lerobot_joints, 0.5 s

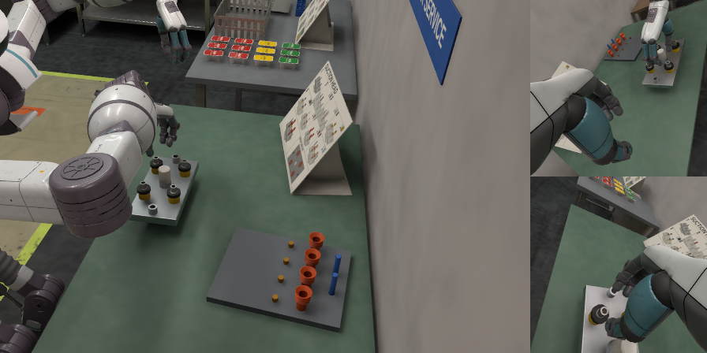R joints 133 14 -92 121 73 -59 49, 489 253 164, 1 -1 -100, 40 91 0, 49, tips 21 23 153, 34 93 154, 9 93 154. L joints 104 109 -53 110 126 -79 -39, 452 578 303, 0 0 -100, -71 71 0, 50, tips 21 -23 153, 30 -93 155, 6 -94 154. Torso joints 374. Base. Camera 888 -952 981, -6 81 -59, 99 12 6
{"right_j1.pos": 132.9, "right_j2.pos": 14.1, "right_j3.pos": -91.8, "right_j4.pos": 120.7, "right_j5.pos": 72.6, "right_j6.pos": -58.7, "right_j7.pos": 48.6, "right_grip.pos": 41, "right_thumb_x.pos": 21.2, "right_thumb_y.pos": 23.0, "right_thumb_z.pos": 152.7, "right_index_x.pos": 33.7, "right_index_y.pos": 92.7, "right_index_z.pos": 154.3, "right_middle_x.pos": 9.4, "right_middle_y.pos": 92.7, "right_middle_z.pos": 154.1, "left_j1.pos": 104.4, "left_j2.pos": 109.3, "left_j3.pos": -52.9, "left_j4.pos": 109.9, "left_j5.pos": 126.3, "left_j6.pos": -78.6, "left_j7.pos": -39.4, "left_grip.pos": 42, "left_thumb_x.pos": 21.3, "left_thumb_y.pos": -23.0, "left_thumb_z.pos": 153.2, "left_index_x.pos": 29.7, "left_index_y.pos": -92.8, "left_index_z.pos": 154.6, "left_middle_x.pos": 6.0, "left_middle_y.pos": -93.6, "left_middle_z.pos": 154.3, "t1.pos": 373.6, "forward.pos": 0.0, "left.pos": 0.0, "turn_left.pos": 0.0}

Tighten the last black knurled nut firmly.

{"right_j1.pos": 130.0, "right_j2.pos": 14.7, "right_j3.pos": -93.3, "right_j4.pos": 120.6, "right_j5.pos": 73.9, "right_j6.pos": -54.1, "right_j7.pos": 38.8, "right_grip.pos": 42, "right_thumb_x.pos": 21.3, "right_thumb_y.pos": 22.4, "right_thumb_z.pos": 152.7, "right_index_x.pos": 33.4, "right_index_y.pos": 93.4, "right_index_z.pos": 154.2, "right_middle_x.pos": 9.3, "right_middle_y.pos": 93.4, "right_middle_z.pos": 154.1, "left_j1.pos": 104.3, "left_j2.pos": 109.3, "left_j3.pos": -53.0, "left_j4.pos": 109.9, "left_j5.pos": 126.3, "left_j6.pos": -78.5, "left_j7.pos": -39.4, "left_grip.pos": 41, "left_thumb_x.pos": 21.3, "left_thumb_y.pos": -23.1, "left_thumb_z.pos": 153.2, "left_index_x.pos": 29.7, "left_index_y.pos": -92.8, "left_index_z.pos": 154.7, "left_middle_x.pos": 6.0, "left_middle_y.pos": -93.6, "left_middle_z.pos": 154.3, "t1.pos": 375.0, "forward.pos": -0.1, "left.pos": 0.0, "turn_left.pos": 0.0}
